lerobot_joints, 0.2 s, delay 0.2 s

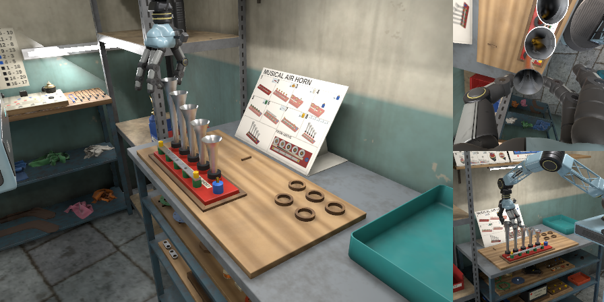R joints -73 54 -56 94 50 61 166, 630 426 287, -1 0 -100, -97 -26 1, 47, tips 0 -37 176, 30 94 176, 0 34 178, -30 97 175. Torso joints 709. Base. Camera 210 -593 523, 48 77 -42, 84 -54 -4
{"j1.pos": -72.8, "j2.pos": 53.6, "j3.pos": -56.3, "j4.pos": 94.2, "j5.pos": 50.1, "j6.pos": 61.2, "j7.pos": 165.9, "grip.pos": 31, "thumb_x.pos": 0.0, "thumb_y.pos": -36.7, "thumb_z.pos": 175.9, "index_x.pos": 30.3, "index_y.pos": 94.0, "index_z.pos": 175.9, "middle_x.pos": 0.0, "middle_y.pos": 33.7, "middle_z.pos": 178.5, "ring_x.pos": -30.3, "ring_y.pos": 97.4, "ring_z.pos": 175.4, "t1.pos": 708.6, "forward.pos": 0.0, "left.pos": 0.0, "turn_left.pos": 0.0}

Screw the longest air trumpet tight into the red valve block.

{"j1.pos": -71.8, "j2.pos": 52.5, "j3.pos": -54.4, "j4.pos": 94.2, "j5.pos": 48.2, "j6.pos": 60.2, "j7.pos": 157.7, "grip.pos": 34, "thumb_x.pos": 0.0, "thumb_y.pos": -39.7, "thumb_z.pos": 176.0, "index_x.pos": 30.3, "index_y.pos": 98.0, "index_z.pos": 173.9, "middle_x.pos": 0.0, "middle_y.pos": 36.8, "middle_z.pos": 178.5, "ring_x.pos": -30.3, "ring_y.pos": 101.2, "ring_z.pos": 173.4, "t1.pos": 708.7, "forward.pos": 0.0, "left.pos": 0.0, "turn_left.pos": 0.0}
